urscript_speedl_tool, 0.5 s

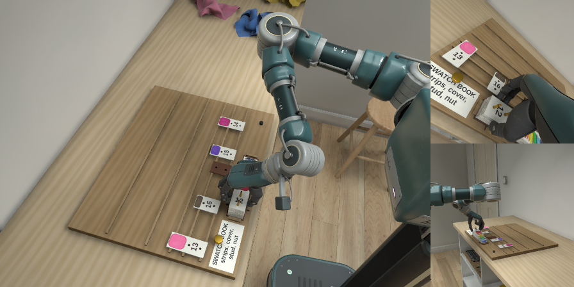R 115 749 468, 0 100 2, -97 0 26, 40, tips 15 19 125, 23 74 125, 6 74 126, -10 43 56, -22 41 51. Base. Camera 815, 6 75 65, 100 -7 0

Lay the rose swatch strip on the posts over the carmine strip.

speedl(in_tool([0.030, 0.018, -0.080, -0.01, 0.01, -0.52]), a=5)
rq_move(140)
set_thumb([0.000, 0.000, 0.000])
set_index([0.000, 0.000, 0.000])
set_middle([0.000, 0.000, 0.000])
set_ring([0.000, -0.004, 0.016])
set_little([-0.002, -0.002, 0.009])
set_base([0.000, 0.000, 0.000])
